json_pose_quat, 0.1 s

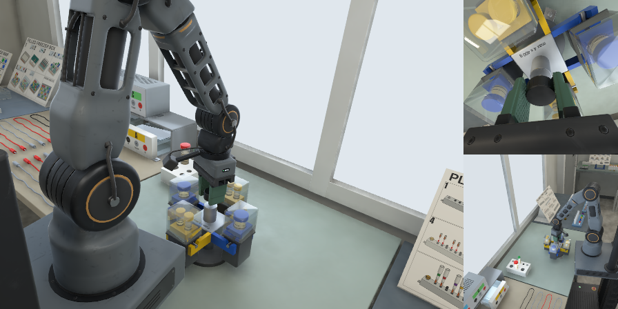R 334 -74 167, 0 0 -100, 50 86 0, 34. Base. Camera -266 -369 591, 83 35 -43, 43 -90 9
{"arm": {"position": [0.334, -0.074, 0.167], "rotation": [0.000, -0.262, -0.965, -0.001], "gripper": 0.034}, "base": [0.000, 0.000, 0.000]}

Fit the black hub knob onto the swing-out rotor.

{"arm": {"position": [0.334, -0.074, 0.159], "gripper": 0.024}}
